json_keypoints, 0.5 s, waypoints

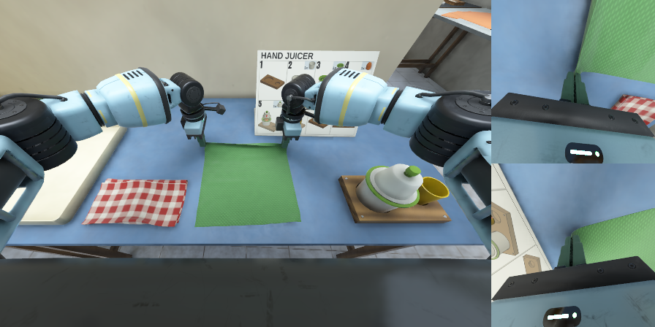R 613 -146 40, 0 -1 -100, -100 1 0, 2. L 613 161 44, 0 0 -100, -100 -1 0, 2. Base. Head 0 54. Camera 191 0 494, 59 0 -81, 0 -100 0
{"right": {"points": [613.4, -144.6, 159.9, 624.0, -146.2, 39.8, 601.8, -146.0, 39.9]}, "left": {"points": [613.8, 160.9, 164.1, 602.6, 161.2, 44.1, 624.2, 161.4, 44.1]}, "base": [0.0, 0.0, 0.000], "head": [0.001, 0.942]}

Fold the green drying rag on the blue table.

{"right": {"points": [535.2, -148.8, 219.9, 542.4, -150.4, 99.7, 522.3, -150.2, 100.2]}, "left": {"points": [527.3, 156.1, 229.5, 514.9, 156.3, 109.7, 534.9, 156.6, 109.3]}, "base": [0.0, 0.2, 0.000], "head": [-0.001, 0.941]}
